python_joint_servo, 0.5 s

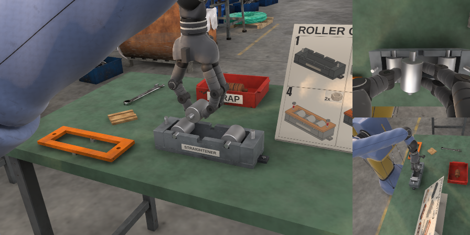R joints 133 37 -121 120 -70 27 -113, 650 -182 966, 0 1 -100, 19 -98 -1, 35, tips 0 -29 176, 15 28 178, -15 28 178. Torso joints 515. Base. Camera 63 -713 1306, 63 65 -42, 69 -72 -8
arm.servo_j([2.316, 0.644, -2.107, 2.092, -1.229, 0.472, -1.964])
arm.gripper.move(0.035)
arm.move_thumb(0.000, -0.029, 0.176)
arm.move_index(0.015, 0.028, 0.178)
arm.move_middle(-0.015, 0.028, 0.178)
torso.move(0.515)
base.move(0.000, 0.000, 0.000)

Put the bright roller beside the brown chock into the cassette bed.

arm.servo_j([2.317, 0.673, -2.140, 2.097, -1.232, 0.454, -2.069])
arm.gripper.move(0.020)
arm.move_thumb(0.000, -0.004, 0.166)
arm.move_index(0.015, 0.009, 0.171)
arm.move_middle(-0.015, 0.008, 0.171)
